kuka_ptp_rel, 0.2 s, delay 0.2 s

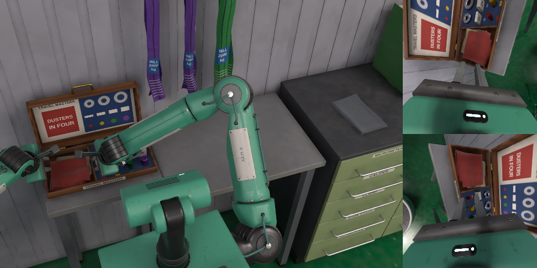R joints 137 8 -120 111 -91 47 12, 554 76 153, 57 23 -79, 82 -4 57, 23. L joints 129 60 -115 119 91 -53 -38, 593 230 173, 56 -33 -76, -80 5 -60, 24. Torso joints 462. Base. Camera -485 195 1282, 64 -30 -70, -40 -92 3

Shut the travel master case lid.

R: PTP_REL {A1 1.06, A2 4.06, A3 0.37, A4 1.75, A5 4.76, A6 2.41, A7 -4.35}
R: GRIP(26.2)
L: PTP_REL {A1 1.46, A2 -4.47, A3 0.98, A4 -3.99, A5 2.42, A6 -2.35, A7 0.57}
